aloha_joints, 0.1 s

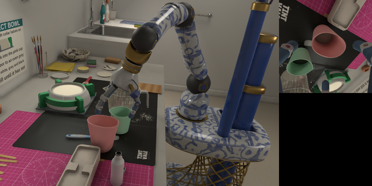R joints -18 23 49 90 -37 71 77, 403 360 172, 32 -3 -95, 95 -4 32, 120, tips 0 -68 146, 59 34 146, -59 34 147. Torso joints 379. Base. Camera 294 1059 549, 3 -91 -41, -99 -8 10
[-0.311, 0.396, 0.851, 1.578, -0.643, 1.237, 1.350, 0.84, 0.000, -0.068, 0.146, 0.059, 0.034, 0.146, -0.059, 0.034, 0.147, 0.379, 0.000, 0.000, 0.000]

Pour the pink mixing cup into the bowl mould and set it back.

[-0.377, 0.457, 0.817, 1.484, -0.630, 1.303, 1.470, 0.84, 0.000, -0.068, 0.146, 0.058, 0.034, 0.147, -0.058, 0.034, 0.147, 0.379, 0.000, 0.000, 0.000]
